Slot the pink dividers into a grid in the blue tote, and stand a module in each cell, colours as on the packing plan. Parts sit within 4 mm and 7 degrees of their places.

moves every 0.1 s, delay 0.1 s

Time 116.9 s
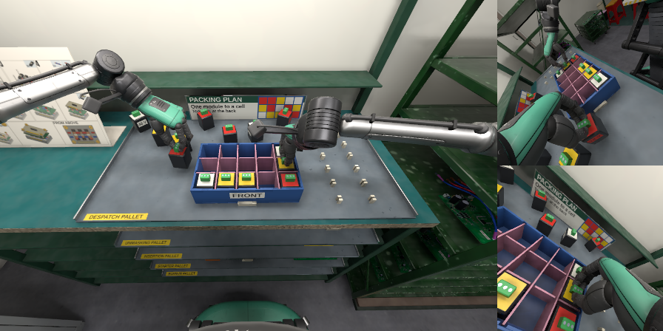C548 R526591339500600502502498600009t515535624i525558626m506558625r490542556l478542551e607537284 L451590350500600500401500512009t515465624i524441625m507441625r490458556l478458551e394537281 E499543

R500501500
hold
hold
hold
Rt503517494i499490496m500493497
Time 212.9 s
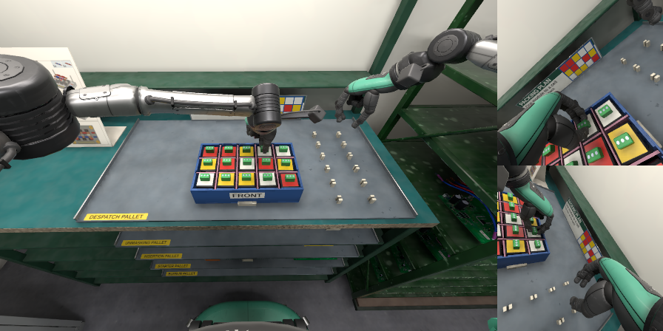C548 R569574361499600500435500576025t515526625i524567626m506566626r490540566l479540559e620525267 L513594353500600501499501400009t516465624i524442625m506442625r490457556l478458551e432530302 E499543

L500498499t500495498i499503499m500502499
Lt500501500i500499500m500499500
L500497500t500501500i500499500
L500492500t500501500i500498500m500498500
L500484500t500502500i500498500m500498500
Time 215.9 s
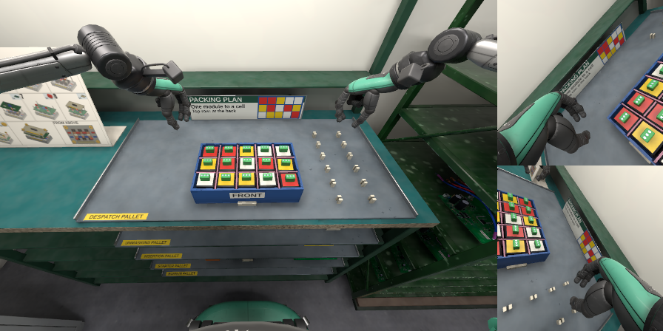C548 R569574361499600500435500576025t515526625i524567626m506566626r490540566l479540559e620525267 L455575359500600499475499403025t515473624i524434625m506433625r490460566l478461560e388526275 E499543

done
